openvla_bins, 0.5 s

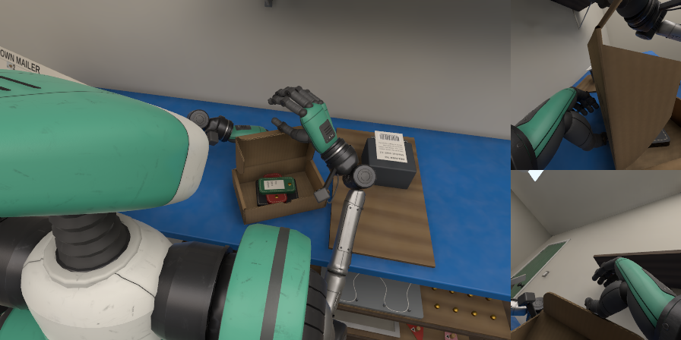R 45 -125 714, -76 -38 53, -12 -73 -68, 37, tips 16 22 124, 21 74 125, 4 74 125, -12 75 122, -27 77 109. L 35 -22 909, 44 76 47, -88 48 6, 50, tips 15 -14 124, 21 -80 125, 4 -79 125, -13 -80 122, -27 -82 109. Base. Camera 1513, 0 -67 -74

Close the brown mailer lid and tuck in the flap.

137 154 140 113 141 117 124 128 126 128 128 128 128 128 128 128 128 128 128 128 128 128 128 128 128 128 128 128 133 128 128 128 128 128 128 128 128 128 128 128 128 128 128 128 128 128 128
